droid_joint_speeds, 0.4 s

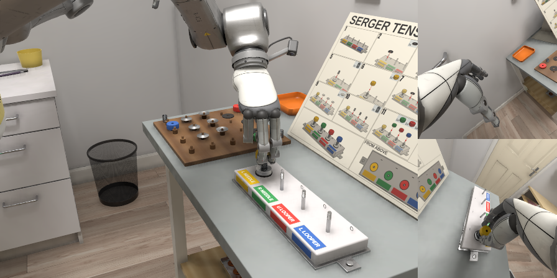R joints 112 50 -115 105 103 -93 166, 625 -262 888, 0 0 -100, -19 -98 0, 23, tips 15 30 135, 27 69 136, 6 71 136, -11 47 60. L joints 62 77 -23 123 79 -98 55, 584 339 1087, 0 0 -100, -100 0 0, 104, tips 9 10 133, 25 -112 135, 6 -113 135, -11 -113 131. Torso joints 571. Base. Camera 381 -900 1222, 20 89 -41, 97 -24 -4

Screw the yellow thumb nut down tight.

[0.03, 0.42, -0.15, 0.69, -1.17, 0.54, -1.10, 0.68, -0.004, -0.016, -0.001, -0.001, 0.018, 0.001, 0.000, 0.010, 0.001, 0.000, -0.002, 0.008, 0.00, 0.00, 0.00, 0.00, 0.00, 0.00, 0.00, 0.00, 0.000, 0.000, 0.000, 0.000, 0.000, 0.000, 0.000, 0.000, 0.000, 0.000, 0.000, 0.000, 0.000, 0.000, 0.000, 0.000]
